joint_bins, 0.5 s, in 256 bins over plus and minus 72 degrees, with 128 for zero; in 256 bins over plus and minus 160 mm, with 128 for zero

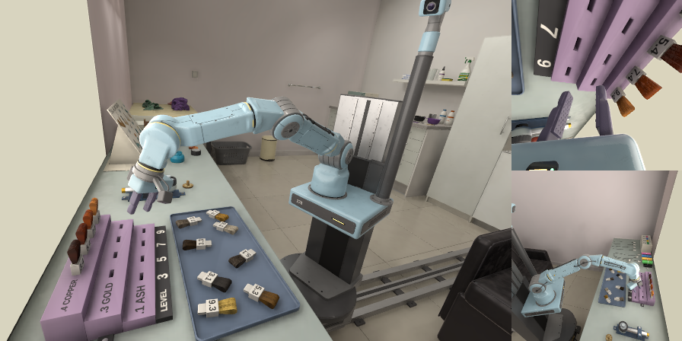R joints -5 63 -33 47 12 63 36, 817 -101 891, 36 -13 -92, 89 33 30, 37. Torso joints 450. Base. Camera 983 475 1215, -66 -66 -35, -73 68 9

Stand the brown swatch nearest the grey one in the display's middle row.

125 134 113 120 127 182 202 132 128 128 128 128
